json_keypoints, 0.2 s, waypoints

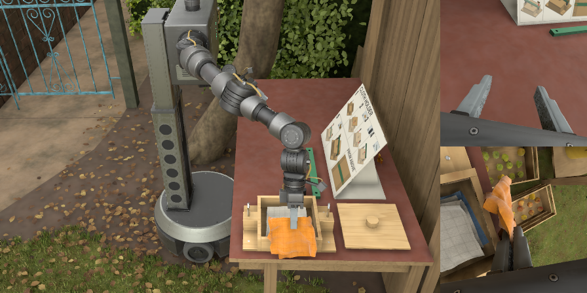R 450 -840 944, 0 -39 -92, 2 -92 39, 3. L 340 -6 895, 74 -41 -53, -49 -87 0, 61. Base. Camera 359 -1811 1968, -10 80 -59, 99 9 -5
{"right": {"points": [449.9, -793.4, 1054.1, 450.1, -829.9, 939.2, 450.6, -850.7, 948.0]}, "left": {"points": [250.8, 42.9, 959.1, 320.1, -41.4, 894.9, 359.3, 29.2, 895.3]}, "base": [0.0, 0.0, 0.000]}

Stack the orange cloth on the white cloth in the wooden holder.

{"right": {"points": [448.3, -773.1, 1040.2, 449.4, -812.4, 926.4, 449.7, -830.7, 934.4]}, "left": {"points": [250.6, 43.4, 959.1, 319.9, -40.9, 894.9, 359.1, 29.7, 895.3]}, "base": [0.1, 0.0, 0.000]}
